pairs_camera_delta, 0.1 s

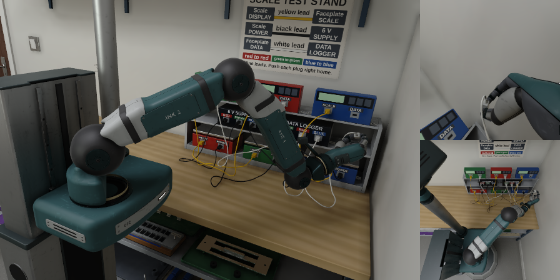R 450 -10 936, 56 -49 66, 77 1 -64, 4, tips 14 33 124, 16 59 125, 7 45 63. Base. Camera 584, 5 -93 -37

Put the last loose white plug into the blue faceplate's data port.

position x=+12 y=-24 z=+8 rotation rx=+14.2 ry=-5.3 rz=-3.0 grip=-4 thumb thumb_x=+3 thumb_y=+13 thumb_z=-3 index index_x=+2 index_y=-12 index_z=-4 middle middle_x=+0 middle_y=+0 middle_z=+1
